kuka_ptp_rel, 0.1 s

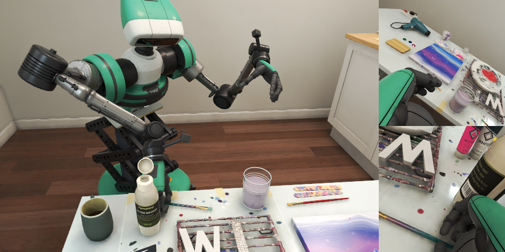R joints -16 129 17 121 -121 60 -44, 572 -334 -4, 23 13 -96, 50 -86 0, 3, tips 17 33 106, 19 58 108, 6 43 74, -10 40 66, -22 39 60. L joints 63 22 -6 112 64 -83 59, 598 83 236, -2 -88 -47, -100 2 1, 96, tips 15 12 123, 21 -106 124, 4 -106 125, -13 -107 122, -28 -104 102. Torso joints 83. Camera 999 -729 590, -57 66 -49, 76 65 0

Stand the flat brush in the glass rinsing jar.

R: GRIP(0.0)
R: SET_thumb({thumb_x -0.1, thumb_y 1.2, thumb_z 0.0})
R: SET_index({index_x 0.2, index_y -1.6, index_z 0.0})
